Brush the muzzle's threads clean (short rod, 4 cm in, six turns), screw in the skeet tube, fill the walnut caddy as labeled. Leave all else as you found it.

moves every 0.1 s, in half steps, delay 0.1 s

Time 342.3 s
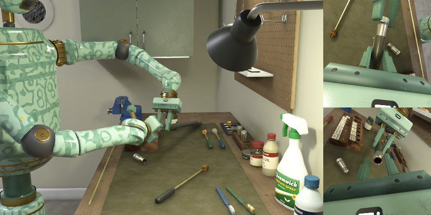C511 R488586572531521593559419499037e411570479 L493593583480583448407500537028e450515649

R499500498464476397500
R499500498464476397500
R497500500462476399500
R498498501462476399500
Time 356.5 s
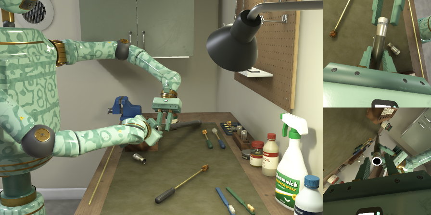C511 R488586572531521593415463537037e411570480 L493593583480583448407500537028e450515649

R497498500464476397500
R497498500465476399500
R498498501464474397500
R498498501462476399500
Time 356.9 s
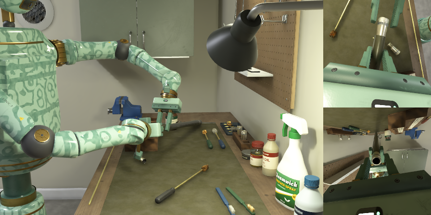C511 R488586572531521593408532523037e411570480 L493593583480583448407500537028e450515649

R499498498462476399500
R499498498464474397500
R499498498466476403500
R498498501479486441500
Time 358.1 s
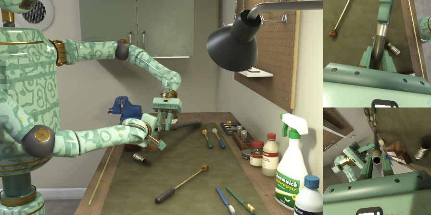C511 R488586572531521593462592492024e411570481 L493593583480583449407500537028e450515649

R498500501528520581500
R498500501534524599500
R498500501535524601500
R498502501536524603500
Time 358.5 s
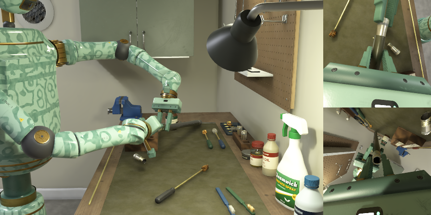C511 R488586572531520593410538522024e410571481 L493593583480583449407500537028e450515649

R497502500535524604500
R496500501536524603500
R496500501536524603500
R497500500536524603500
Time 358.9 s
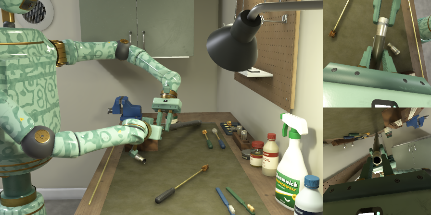C511 R488586572531521593412468536023e410571481 L493593583480583449407500537028e450515649

R498500501536524603500
R497500500536524603500
R496500501535524604500
R496500501533524602500e498500501
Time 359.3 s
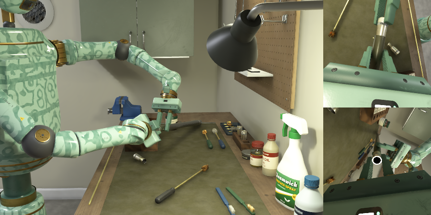C511 R488586572531521593478406528023e411570480 L493593583479583449407500537028e450515649

R496500501536524603500
R496500501536524603500
R497500500535524604500
R497500500535524604500
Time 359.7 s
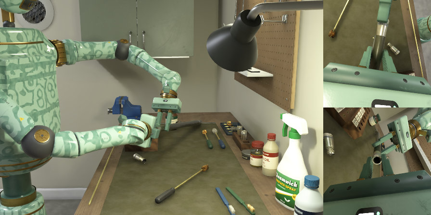C511 R488586572531520593554416500024e410571481 L493593583480583449407500537028e450515649

R496500501535522601500
R496498501536522603500 L500494500
R496498501535522604500
R496498501536522603500
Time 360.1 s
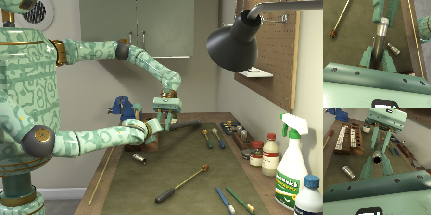C511 R488586572531521593594481473023e411570480 L493593583480583449407500537028e450515649

R496498501536524603500
R497498500536522603500
R497498500536524603500
R497498500535524601500
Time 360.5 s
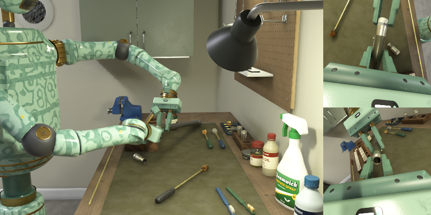C511 R488586572531521593572558463023e412569479 L493593583480583449407500537028e450515649

R497498500533522595514
R497498500521514559500
R500498500507506522500
R500498500e498504504
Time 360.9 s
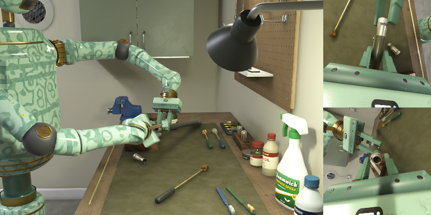C511 R488586572530521593543584467037e413568478 L493593583480583448407500537028e450515649

hold
hold
hold
R497498500485490456500
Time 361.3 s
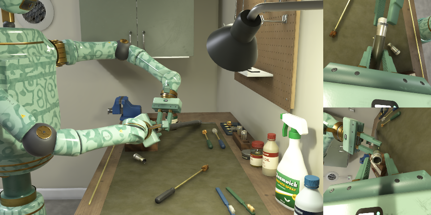C511 R488586572531522593547581466037e412569479 L493593583480583448407500537028e450515649

R497498500471480414500
R499500498465476399500
R500500500463476400500
R498498501462476399500
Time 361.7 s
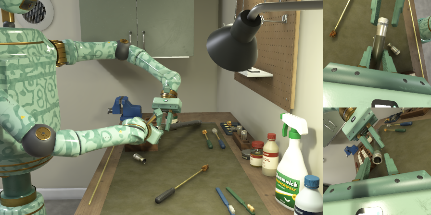C511 R488586572531521593589527464037e412569479 L493593583480583448407500537028e450515649

R497498500463476396500
R497500500464476397500
R499500498465476399500
R500498500464474397500
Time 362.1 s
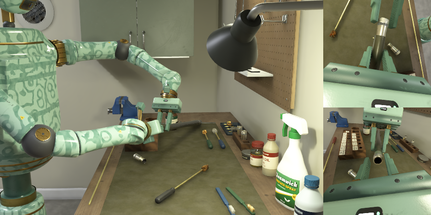C511 R488586572531521593579440487037e411570480 L493593583480583449407500537028e450515649

R499498498462476399500
R497498500464476397500
R497500500463476396500
R498498501464476397500
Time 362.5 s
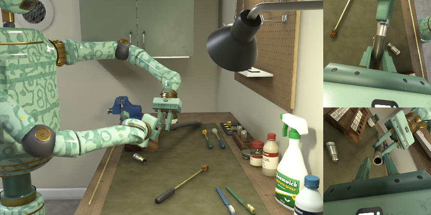C511 R488586572531521593524404514037e411570480 L493593583480583449407500537028e450515649

R498498501464476397500
R499500498464476397500
R499500498464476397500
R497498500462476399500
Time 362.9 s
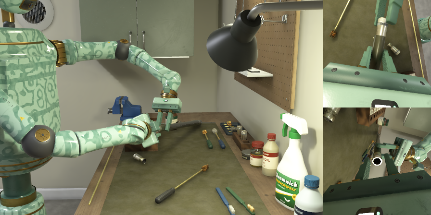C511 R488586572531521593448422535037e411570480 L493593583480583449407500537028e450515649

R498498501463474396500
R500498500464474397500
R497498500465476399500
R497498500464476397500
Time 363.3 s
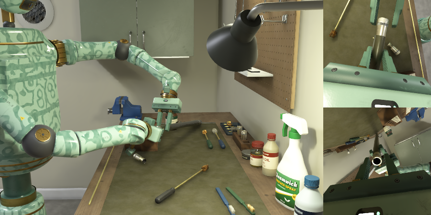C511 R488586572531521593406492533037e411570480 L493593583480583449407500537028e450515649

R497500500462476399500
R498498501464476397500
R499498498464474397500
R499500498464474397500
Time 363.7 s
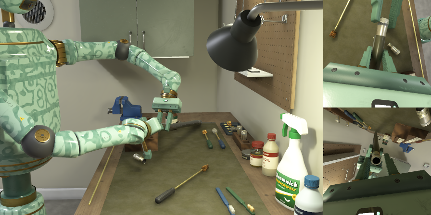C511 R488586572531521593426567509037e411570480 L493593583480583449407500537028e450515649

R500498500467478405500
R498498501479486441500
hold
R497498500498500497500
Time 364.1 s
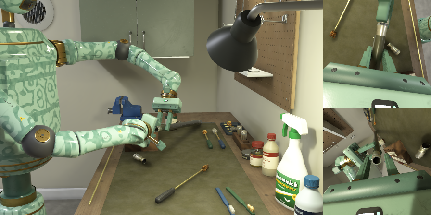C511 R488586572530521593464593491037e411570481 L493593583480583448407500537028e450515649

R497500500500500500463
hold
R500500500500500500500
hold
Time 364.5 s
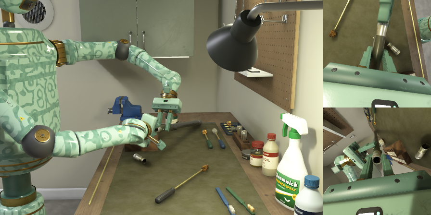C511 R488586572531521593464593491024e411570481 L493593583480583449407500537028e450515649

R498500501502502506500
R498500501515510544500e496504505
R498500501528520581500
R498500501534524599500
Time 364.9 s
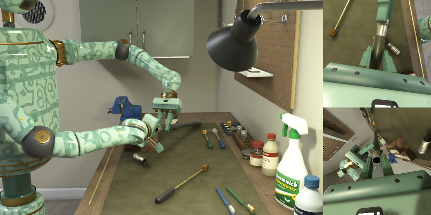C511 R488586572531520593431572508024e410571481 L493593583480583449407500537028e450515649

R498502501535524604500
R497502500535524604500
R497502500535524601500
R497500500536524603500
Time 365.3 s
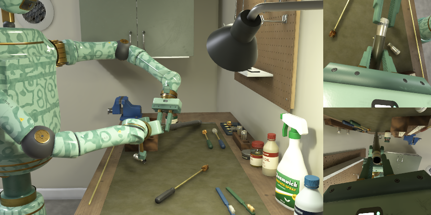C511 R488586572531521593405509530024e410571481 L493593583480583449407500537028e450515649

R497500500537524604500
R497500500536524603500
R496500501535524601500
R496500501536524603500
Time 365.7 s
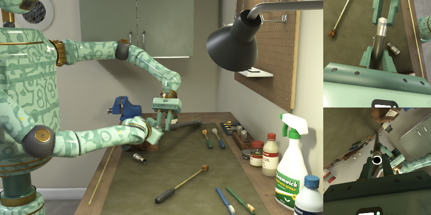C511 R488586572531521593435434537024e411570480 L493593583479583449407500537028e450515649

R496500501536524603500e498502504
R496500501536524603500
R496500501536524605500
R496500501535524604500
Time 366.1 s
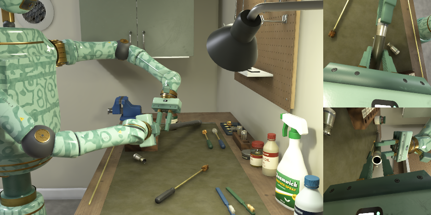C511 R488586572531520593508402519024e411571481 L493593583479583449407500537028e450515649

R498500501535524601500
R496500501535524604500
R496498501535522604500
R496498501536522603500
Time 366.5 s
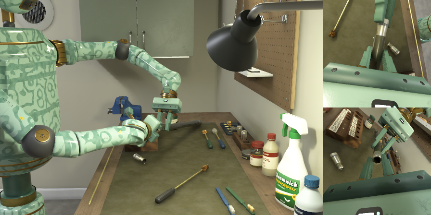C511 R488586572531520593581443485024e411570480 L493593583480583449407500537028e450515649

R496498501536522603500
R496498501535524604500
R496498501536524603500
R497498500537524604500
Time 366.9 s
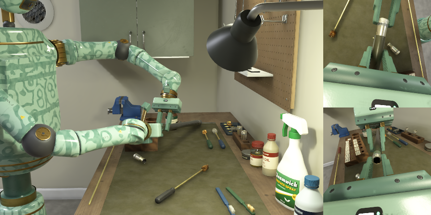C511 R488586572531521593591521465023e412569479 L493593583480583449407500537028e450515649

R498498501536524603500e501500502
R498498501538524601500
R497498500536524595514
R498498501521514559500
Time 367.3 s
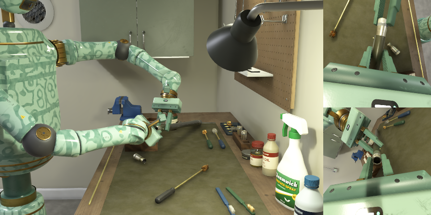C511 R488586572531521593547582466037e412569479 L493593583480583448407500537028e450515649

hold
hold
hold
hold
R499498498483490458500
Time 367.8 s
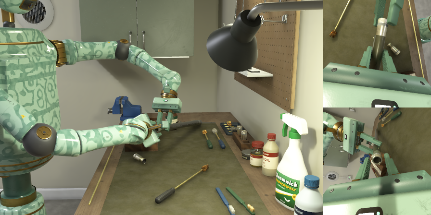C511 R488586573531521593547582466037e412569479 L493593583480583448407500537028e450515649

R499498498470480415500
R497498500464476397500
R497500500465476399500
R497500500464476397500
